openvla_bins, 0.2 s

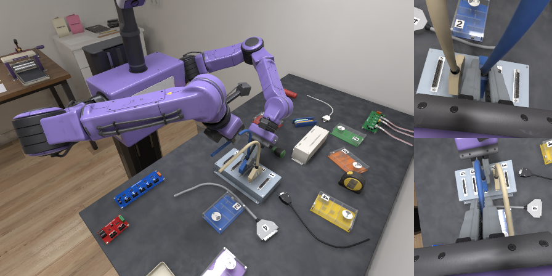R 71 -1 618, 38 37 85, 72 46 -52, 8. L 141 77 782, -50 86 10, -71 -47 52, 14. Base. Camera 681, -1 -74 -67

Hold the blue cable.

128 128 128 128 128 128 0 128 128 128 128 128 128 0 128 128 128
